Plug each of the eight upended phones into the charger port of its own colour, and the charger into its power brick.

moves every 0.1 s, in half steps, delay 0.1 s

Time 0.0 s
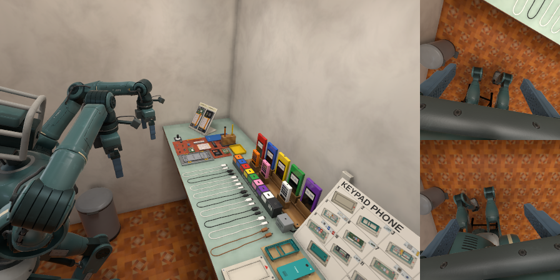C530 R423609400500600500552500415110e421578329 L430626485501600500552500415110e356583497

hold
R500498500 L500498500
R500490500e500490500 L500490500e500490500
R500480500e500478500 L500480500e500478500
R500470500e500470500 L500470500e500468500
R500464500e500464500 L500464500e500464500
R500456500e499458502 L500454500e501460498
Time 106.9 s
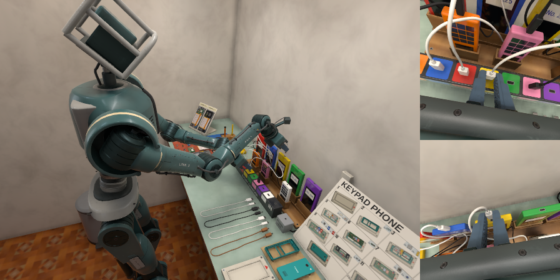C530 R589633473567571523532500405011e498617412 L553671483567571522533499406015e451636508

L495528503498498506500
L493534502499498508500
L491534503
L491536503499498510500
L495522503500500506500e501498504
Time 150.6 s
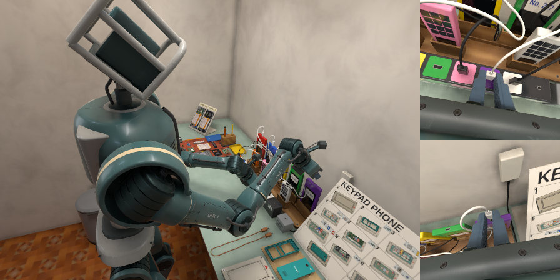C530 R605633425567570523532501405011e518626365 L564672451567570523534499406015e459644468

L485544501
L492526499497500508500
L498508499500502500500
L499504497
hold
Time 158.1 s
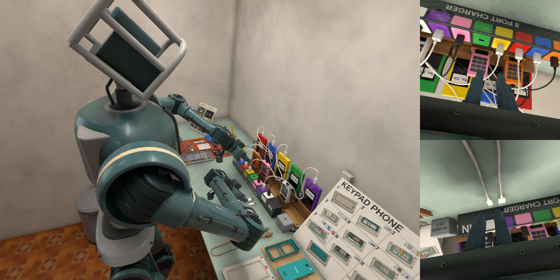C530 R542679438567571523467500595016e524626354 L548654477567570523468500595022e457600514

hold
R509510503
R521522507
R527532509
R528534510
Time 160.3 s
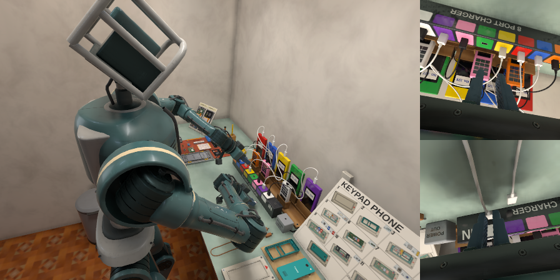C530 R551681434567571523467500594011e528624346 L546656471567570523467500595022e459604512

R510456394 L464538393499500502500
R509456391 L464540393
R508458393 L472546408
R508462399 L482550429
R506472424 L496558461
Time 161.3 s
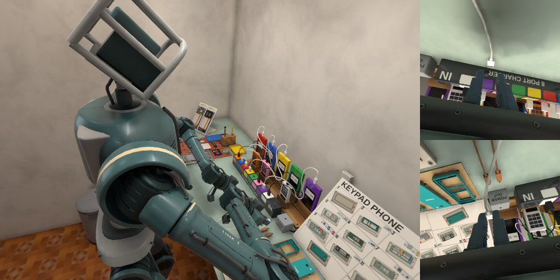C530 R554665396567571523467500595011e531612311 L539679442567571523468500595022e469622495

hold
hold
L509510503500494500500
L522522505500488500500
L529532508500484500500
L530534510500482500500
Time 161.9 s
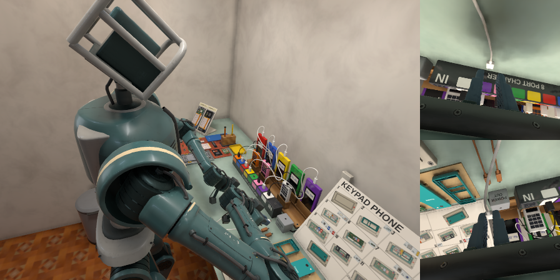C530 R554665396567571523467500595011e531612311 L542683443565571527462500593022e471624491

L527530509500488500500
L520524509500494500500
L514516509
L511510506
L506506502
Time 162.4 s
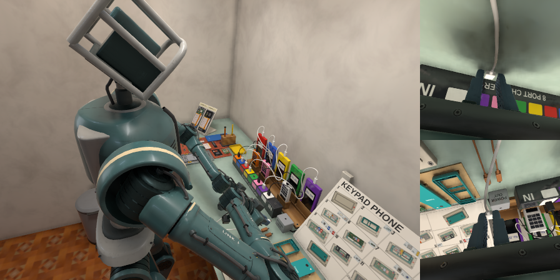C530 R554665396567571523467500595011e531612311 L548689445563571532455500589022e473626487

L504504501
L504504501500500500479
hold
hold
hold
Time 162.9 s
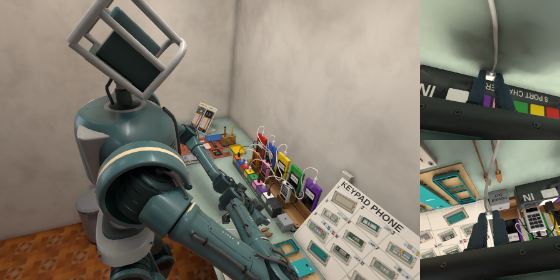C530 R554665396567571523467500595011e531612311 L548689445563571532455500589015e473626486

hold
hold
R508488507 L499488504
R515472518502502501500 L497466503
R524452529508508503500 L497436503495494496500
R530438535517518506500 L493418502487486494500e502474526
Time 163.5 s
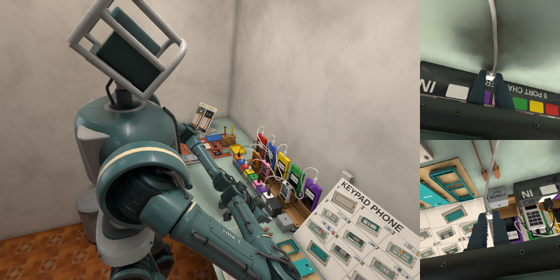C530 R556663398567571523468499595011e532611312 L548686445563571532455500589015e473625488

R529442533532534511500 L494420504475472487500
R524452529547550516500 L497432509460458480500
R520462523555558518500 L497444514451448477500
R516464522557560519500 L497450520445442475500
R518464521558562517500 L499454521444442473500
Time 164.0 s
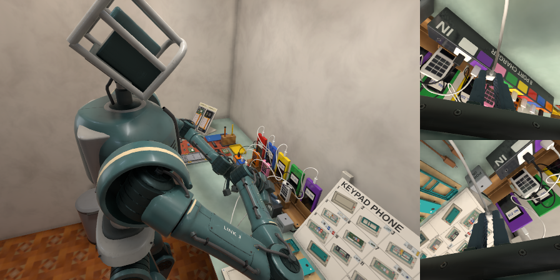C530 R563648406567571523505464593011e533613318 L547666447564571530433532567015e469623493

R518464521558562517500 L501452523446442473500
R518464521557562519500 L501452523445442475500
R518464521557562519500 L499452523443442475500
R516464520557562519500 L499452523443440475500
R514466515558562517500 L501452523444440477500
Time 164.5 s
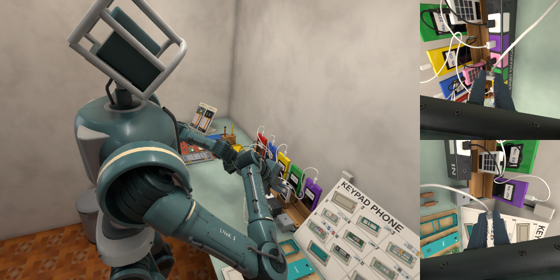C530 R568637413567571523562430536011e529623329 L546652454565571527429569488015e460629493

R509474499558562517500 L501452523444442477500
R501480484558562517500 L499452521442442477500
R493486470558560517500 L499452521442442477500
R489490458557562519500 L499452521444442477500
R487492456559562520500e458538492 L500456513444442477500
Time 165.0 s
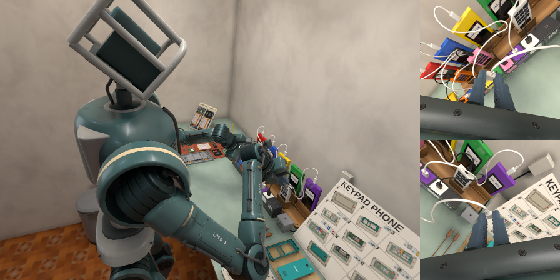C530 R569631409567571523572445458011e520633333 L546638461566571524470555422015e457636487

R489492458558562517500 L500460500444442479500
R489492456555560518500 L498468480444444479500
R490492461551556517500 L498476468448448480500
R491496470538542513500 L499484470463460485500
R496498482523526508500 L498490480477474492500
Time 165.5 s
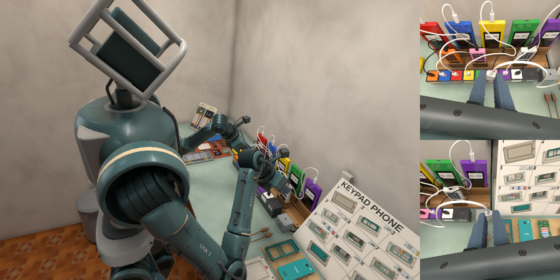C530 R566629398567571523539492408011e508642334 L546629457567571522524508403015e461643470

R498498493509512503500 L499496489489488496500
hold
R500500500500500500500
hold
hold
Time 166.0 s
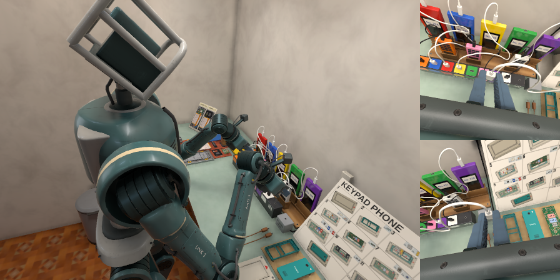C530 R565629396567571522531500405011e506643334 L545629455567571523532500405015e462644467

hold
hold
hold
R507500517 L500514506
R515500537 L498532512
R528502566 L497560522498500499500
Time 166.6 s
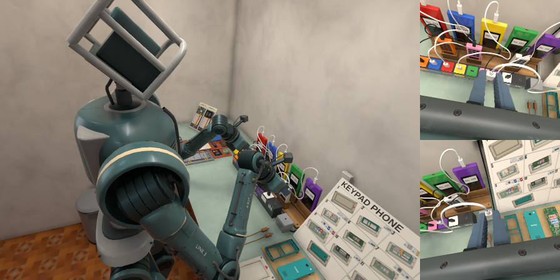C530 R567629400567571522531500405011e508642337 L545632456567571523532500405015e459644468

R542502590 L496584532
R547502604 L494598536
R550504609 L494598536
R549504611 L503588535
R550502609 L513574532
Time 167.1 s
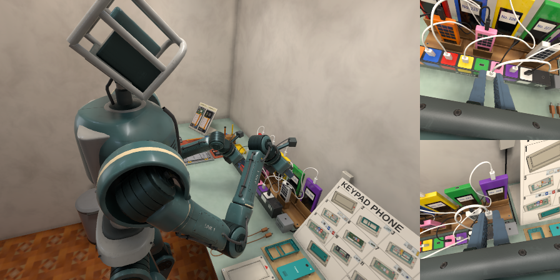C530 R580630427567571522531499405011e515633359 L545657466567571522532500405015e441648471

R551504601 L527552526
R551508587 L540530520
R553512562 L536514512
R552514539 L521508507
R542512520 L509504503
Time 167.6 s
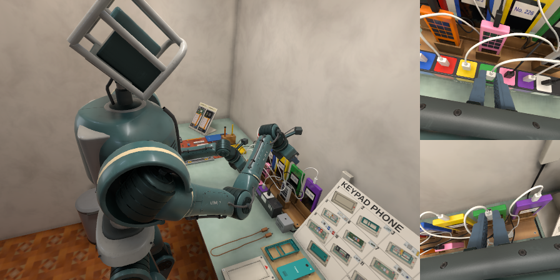C530 R594632448567571522531500405011e519618375 L553665471567571522532500405015e445647472

R526508511
R514504503
R504502499
hold
hold
L502510501498498499500
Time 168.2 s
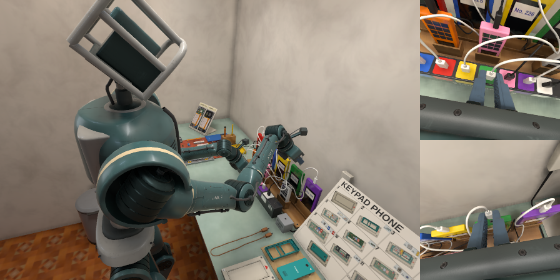C530 R597633449567571522532500405011e520616376 L553665471567571522532500405015e445647472

L505520504497498497500e496500501
L511520506e501498503
L515514507499498497500e508498501
L513508504
L508506503500500500500
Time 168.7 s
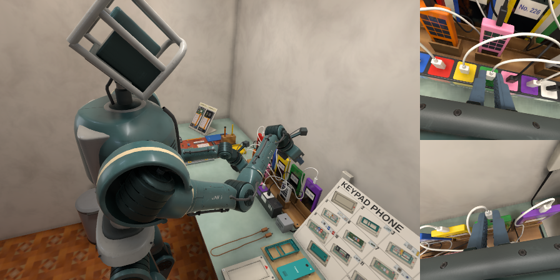C530 R597633449567571522532500405011e520616376 L556669472568570522533497406015e446647472

L502510501499500502500
L498516499499500504500
L496522501498500506500
L492532499499500508500
L490538499499500510500
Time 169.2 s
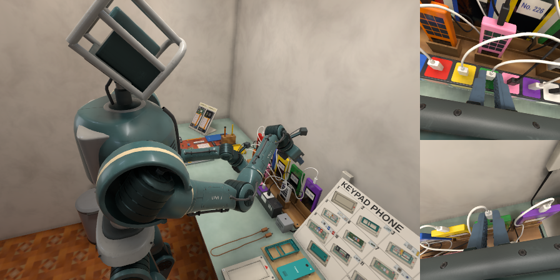C530 R597633449567571522532500405011e520616376 L557671472568570522533497406015e446647471

L490544499498498512500
L488542498496498513500
L488544498495500515500
L494526500497500508500
L498508499500500500500
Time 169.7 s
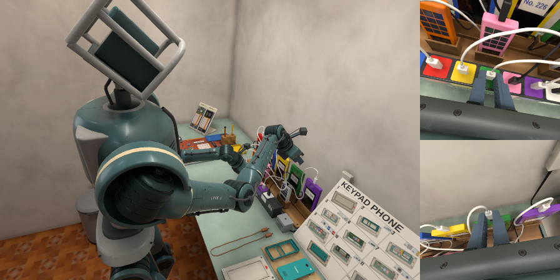C530 R597633449567571522532500405011e520616376 L557672472567570522533498406015e446647471

L500502500501500498500
hold
hold
hold
L500502500500500500511
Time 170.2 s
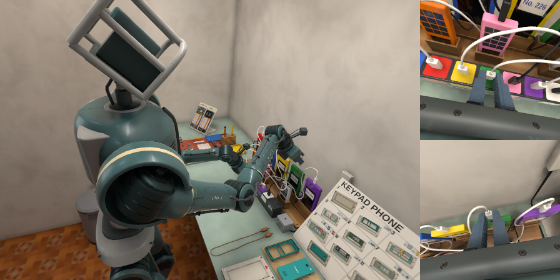C530 R597633449567571522532500405011e520616376 L557672472568569523533498406015e446647471

hold
hold
hold
L500498500
L492490497
L483478494
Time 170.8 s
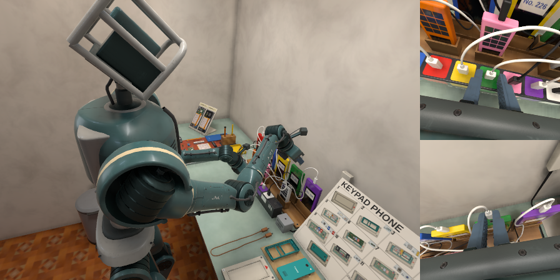C530 R597633449567571522532500405011e520616376 L556672472568569523533498406026e445647471

L473466491
L468458489
L472462490
L479474493
L489486496
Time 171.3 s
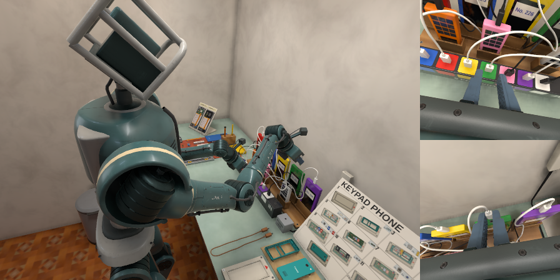C530 R597633449567571522532500405011e520616376 L549663470568569523533498406026e441648472

hold
hold
hold
R498510499503500499500
R496520499504500499500
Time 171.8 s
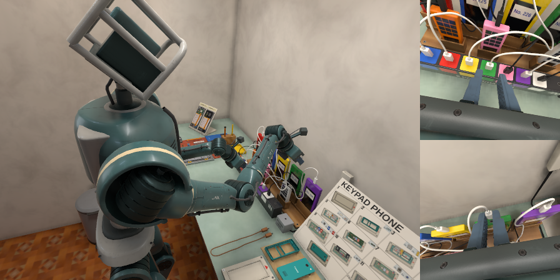C530 R597634449567571523532501405011e520617376 L548662469568569523533498406026e441648472

R498520499
R500516500502500501500
R500514500
R500512500
R499516497499500504500
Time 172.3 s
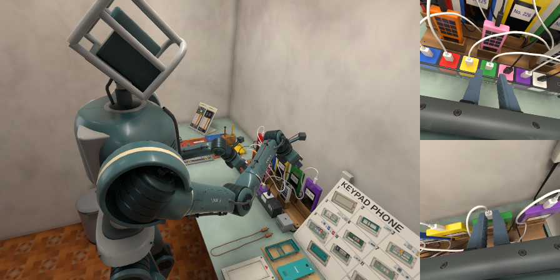C530 R597638449567570524532502405011e519619375 L548662469568569523533498406026e441648472

R497524495496500505500
R497530495496500507500
R497536495495502509500
R498536493497502509500
R498538493
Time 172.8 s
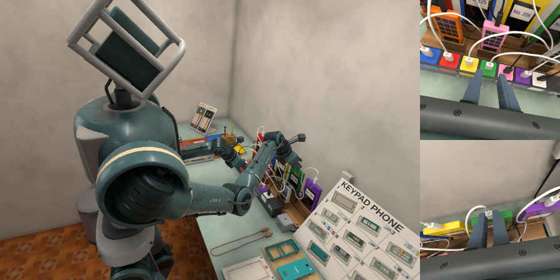C530 R596640449567571524532502405011e519619375 L548661469569569523533498406026e441648472

R501524496498500506500
R504506501499500502500
R504502501500500500500
hold
hold
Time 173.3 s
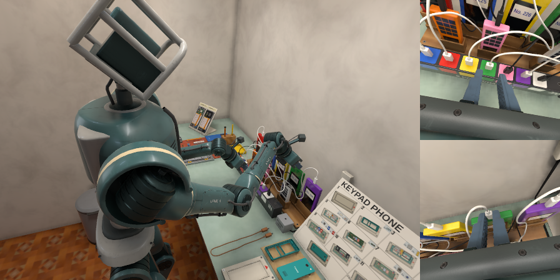C530 R597640449567570524532502405011e519619375 L548662469568569523533498406026e441648472

hold
R500502500500500500515
hold
hold
hold
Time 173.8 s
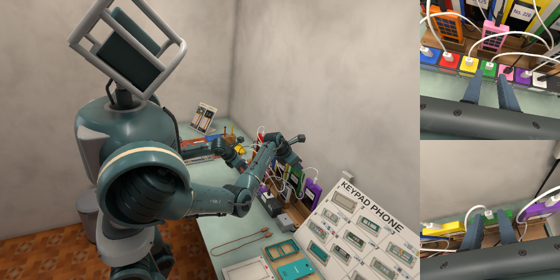C530 R597640449567570524532502405026e519619375 L548662469568569523533498406026e441648472

R500496500
R494490498 L493492502
R487482496 L485482506
R473470491e502508488 L475466511
R463458485496498499500 L466456512501502503490
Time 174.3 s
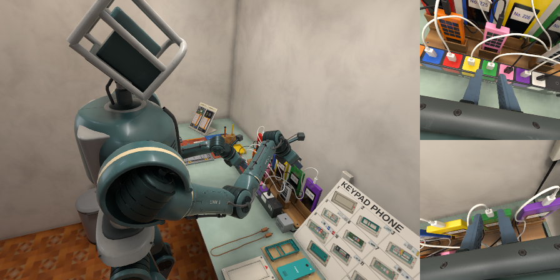C530 R595637448567570524532502405026e518620374 L546659470568569523533498406026e440648473

R452460480487486496500 L467460497509512505500
R442470472475474492500 L475472481521522507500
R432484465460458487500 L489490456538538513500
R425494460449446483492 L502506437553552518500
R420500456443440481500 L507512429559558520500
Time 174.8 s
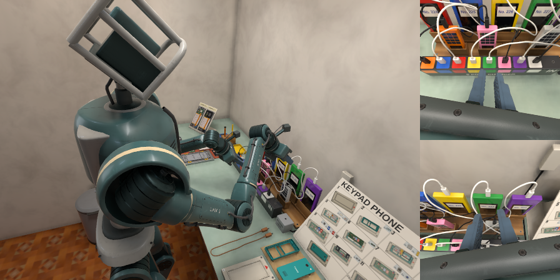C530 R577629440567570525557473423023e519627363 L540652463568570523505526404016e440644480

R420502454443440481500 L506516424560560522500
R427506453441440480500 L507516422560560522500
R441508449441438480500e530488434 L507516422558560522500
R473516441441438480500e537478422 L506516424558560522500
R502528431441438480500 L506516424560562522500
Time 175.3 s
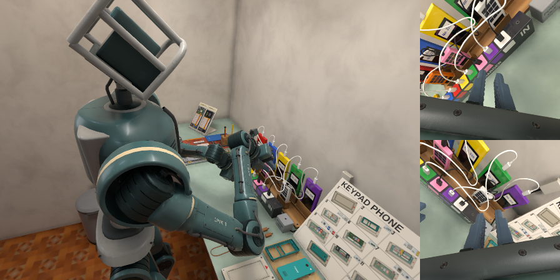C530 R560630428567570525574435481018e524628349 L542656444567570524454565440016e452641481

R523534425441438480500 L507516422559562524500
R532534422443440481500 L507516422558560523500
R535534421443440481500 L506516424558560523500e570472473
R532536422443440481500 L506516424558562523500
R532536422443440481500 L506516424558562523500
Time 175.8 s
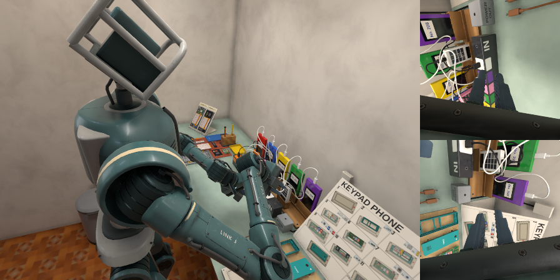C530 R568640405566570525544436563018e531616316 L544660420566571525425561525016e475633474

R534536423444438479500 L506516424558562523500
R534536423444438479500 L508516425558562523500
R532536422444440479500 L509520429556560523500
R532534424446442480500 L508530446552554522500
R530532430449444483500 L510542463544548519500
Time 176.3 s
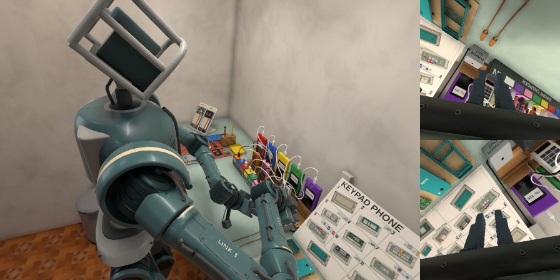C530 R577650383566570525486478597018e528603295 L546666401566571527449515585016e489625459

R523522449462458487500 L513554485528532511500
R515514467475474492500 L513560500513516506500
R507508485487488496500 L509548505
R501502496 L505530504
L502514501
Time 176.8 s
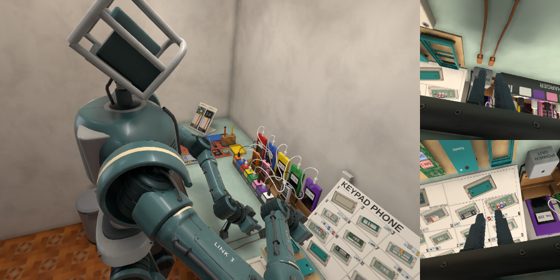C530 R581654375566571525464500593018e526598290 L549679400565571526463500593016e490625456

L500504500
hold
hold
L509510505
L520522509
L525532513
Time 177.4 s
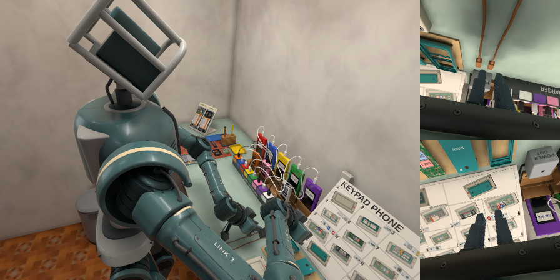C530 R581654375566571525464500593018e526598290 L551682401565571526462500593016e489626455

L527534513
L525530513
L520522509
L515516505
L509512503500498500500
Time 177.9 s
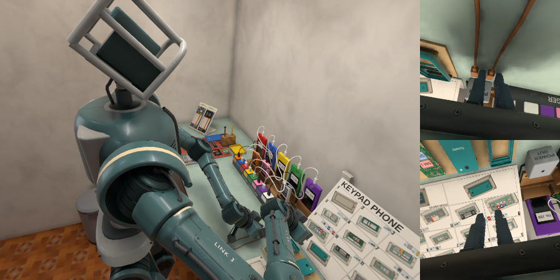C530 R581654375566571525464500593018e526598290 L557689404565571526462500593016e489626453

hold
L503506503
L503506503500500500485
hold
hold
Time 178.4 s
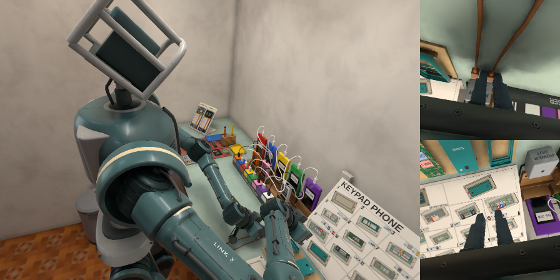C530 R581654375566571525464500593018e526598290 L557689403566571527462500593011e489627453

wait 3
L500496506
R499502502 L496484511
R487506508 L487464521
R468512519 L474450534
R442524535500498500500 L458448556
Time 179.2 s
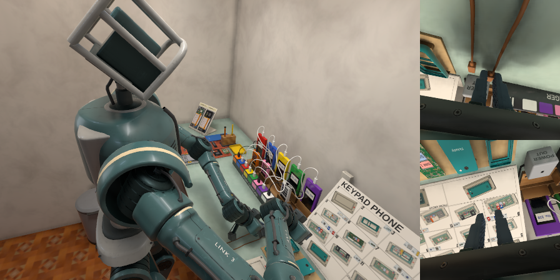C530 R580655376566571525464500593018e526599291 L556686406565571527462500592011e489626457

R418534549 L444452572
R405538557 L436454584500500500500
R404538559 L433456587e463472599
R420544551500498500500 L435458586
R442550542 L440462579
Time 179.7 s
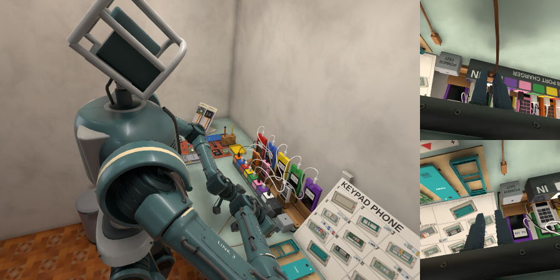C530 R556664390566571526463500593018e526614303 L539671428566571526462501593011e480619487

R472558527 L453472558
R497560514 L473482537
R508548507 L487492519
R507530504
R504514501
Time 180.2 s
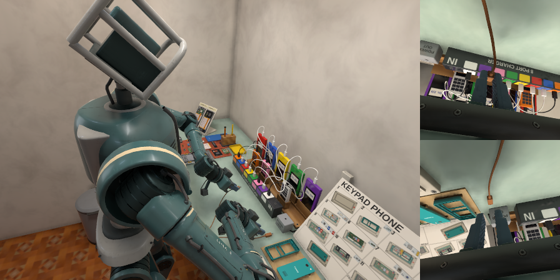C530 R551678396566571526463500593018e524620309 L530665439565571526462500593011e474615496

hold
hold
hold
R509510503500506500500
R518522508500510500500
R525530515502514501500
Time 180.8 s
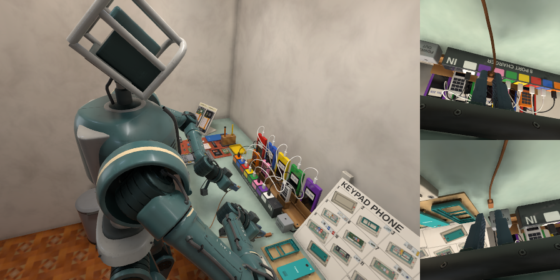C530 R553681397566571525465500594018e524622311 L530665439565571527462500593011e474615496

R528534516503516499500
R526530511501512498500
R521522507500506500500
R515516505
R512512502
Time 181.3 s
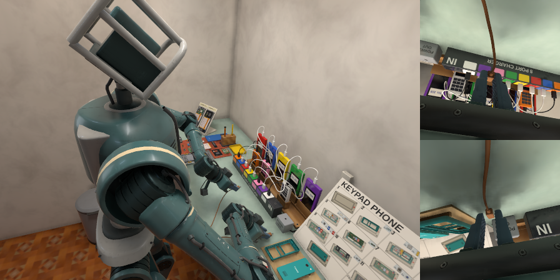C530 R559688399568570519474499597018e523626318 L530665439565571527462500593011e474615496

R506506502
hold
hold
R504504499500500500483
hold
hold
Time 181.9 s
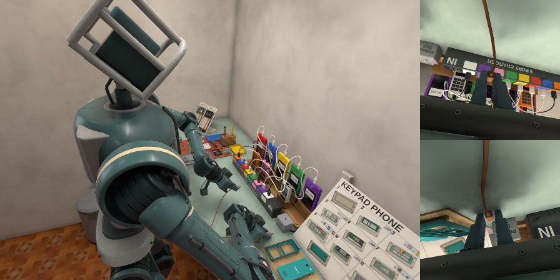C530 R560689400568571519474499597017e523626318 L530665439565571527462500593011e474615496

R503504499
hold
hold
R503486497 L513486500
R504464493 L528468499
R509430486502502501500e521466475 L548444495496498499500
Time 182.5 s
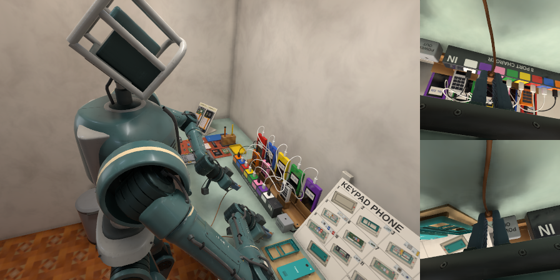C530 R561687400568570519474499597011e524626318 L532663439566571527462500593011e474615496

R514406477506508502500 L561424493492492497500
R516406476522522505500 L561424493479478493500
R518418477537538510500 L553434492465462486500
R515432480550552515500 L544446496452448480500
R512442483560562516500 L539454496442440477500
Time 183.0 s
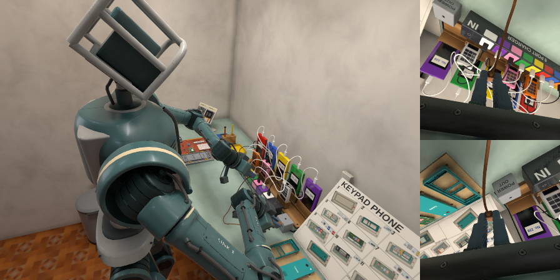C530 R565663393568571519502472596011e526618308 L548644437565571526440527575011e482611492

R512446483562564516500 L537456496439436475500
R514446484564564517500 L535458495439434475500
R514446484564566517500 L530472493439434475500
R512444483564566517500 L525488489439436475500
R512444483564566517500 L516514484441436476500
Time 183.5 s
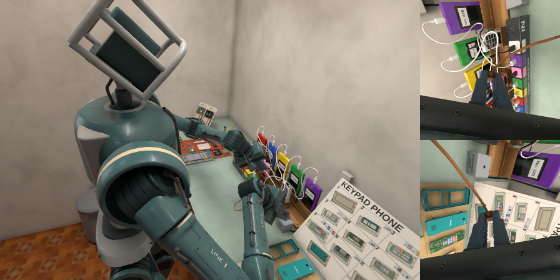C530 R568647389568571520558432545011e521622304 L557635436566571524427568501011e482621482

R512446483563566519500 L509536480440434478500
R511448487563564519500 L504548476438434477500
R514454490561566518500 L502552475439436475500
R513474504561566518500 L502552475438436477500
R514494522563566519500 L502550475436436477500
